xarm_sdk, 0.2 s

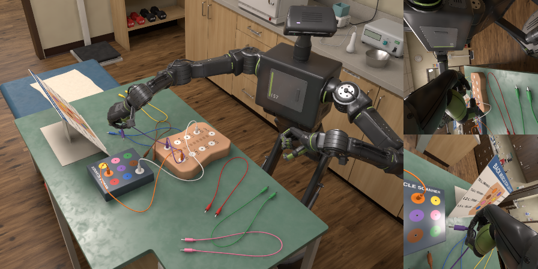R 613 -410 1060, -28 -17 -95, 55 -84 -1, 0, tips 18 37 106, 20 48 108, 6 44 67, -10 42 60, -22 41 54. L 365 146 1088, 44 -59 -68, 80 60 -1, 12, tips 18 -28 106, 18 -66 107, 7 -44 74, -10 -41 66, -21 -39 60. Base. Camera 1345 589 1989, -60 -50 -62, -64 77 1
right.set_servo_cartesian([613.0, -409.8, 1059.6, -179.4, 18.9, 33.5])
right.set_gripper_position(0)
right.move_thumb(17.5, 37.2, 106.1)
right.move_index(19.6, 48.2, 107.6)
right.move_middle(6.5, 44.0, 66.9)
right.move_ring(-10.3, 42.0, 59.5)
right.move_little(-21.7, 40.6, 53.9)
left.set_servo_cartesian([365.0, 146.4, 1088.2, -179.3, 47.4, 127.6])
left.set_gripper_position(104)
left.move_thumb(17.6, -27.9, 106.5)
left.move_index(17.7, -65.7, 107.4)
left.move_middle(6.6, -43.7, 74.0)
left.move_ring(-9.6, -40.5, 66.0)
left.move_little(-20.9, -38.8, 59.9)
base.move(0.0, 0.0, 0.0)

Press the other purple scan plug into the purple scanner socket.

right.set_servo_cartesian([633.4, -401.3, 1061.0, -179.6, 25.8, 44.4])
right.set_gripper_position(3)
right.move_thumb(17.6, 40.4, 104.9)
right.move_index(20.9, 43.3, 103.7)
right.move_middle(6.5, 44.1, 67.5)
right.move_ring(-10.3, 41.0, 60.5)
right.move_little(-21.0, 40.6, 54.4)
left.set_servo_cartesian([365.1, 146.6, 1088.1, -179.3, 47.4, 127.7])
left.set_gripper_position(107)
left.move_thumb(17.7, -28.2, 106.3)
left.move_index(17.7, -65.8, 107.3)
left.move_middle(6.6, -43.7, 74.1)
left.move_ring(-9.7, -40.6, 65.4)
left.move_little(-20.7, -38.7, 60.0)
